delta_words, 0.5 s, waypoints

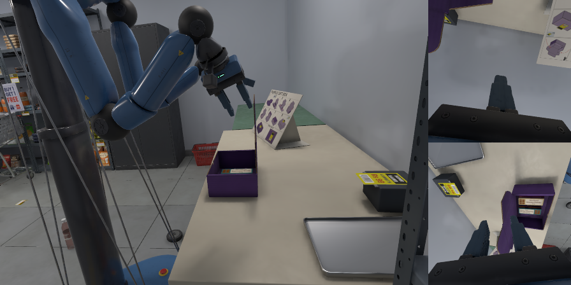R 58 97 647, 39 86 33, -92 36 17, 40. L 156 69 1085, 91 38 -16, 17 0 98, 0. Base. Camera 1222, -3 28 96, 100 9 0

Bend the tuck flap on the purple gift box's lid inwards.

R left 2 up 1 near 2 tipaway 0 L left 1 down 4 near 155 tipnear 3 tipright 18 B500500500
